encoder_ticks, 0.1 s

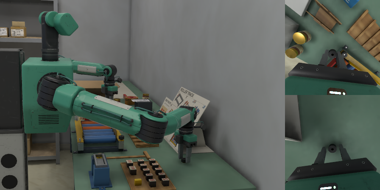R joints 75 32 -84 85 -103 86 35, 648 -157 22, 0 0 -100, 32 -95 0, 44. L joints 67 95 -68 129 -89 88 62, 381 460 139, 0 0 -100, 47 -88 0, 27. Torso joints 608. Base. Camera 106 -1600 600, 22 96 -19, 97 -22 3
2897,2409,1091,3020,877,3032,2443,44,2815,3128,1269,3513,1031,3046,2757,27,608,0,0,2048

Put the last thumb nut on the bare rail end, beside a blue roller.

2895,2408,1090,3017,874,3028,2442,44,2815,3128,1269,3513,1031,3046,2757,0,608,0,0,2048
